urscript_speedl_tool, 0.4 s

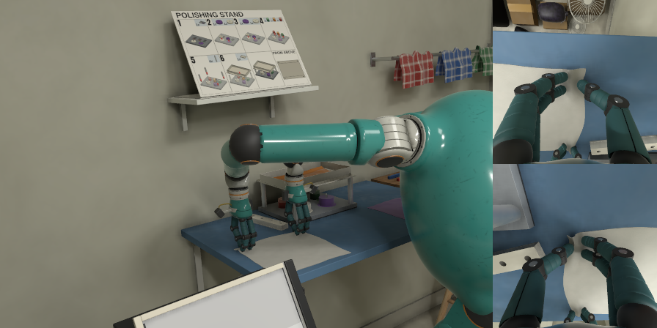R 123 540 1468, 0 100 0, 54 0 -84, 10, tips 0 -10 146, 12 18 148, -12 17 148. L -51 540 1365, 0 100 1, -52 -1 85, 15, tips 0 12 146, 12 -18 147, -12 -21 147. Base. Camera 558, -2 21 98, 100 7 0

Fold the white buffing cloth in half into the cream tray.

speedl(in_tool([0.000, 0.000, -0.001, 0.00, 0.00, 0.00]), a=5) # right
rq_move(250) # right
set_thumb([0.000, 0.014, 0.001]) # right
set_index([0.000, 0.014, 0.000]) # right
set_middle([0.000, 0.000, 0.000]) # right
speedl(in_tool([0.000, 0.001, -0.003, 0.00, 0.00, 0.00]), a=5) # left
rq_move(243) # left
set_thumb([0.000, -0.014, 0.000]) # left
set_index([0.000, -0.009, 0.000]) # left
set_middle([0.000, 0.000, 0.000]) # left
set_base([0.000, 0.000, 0.000])
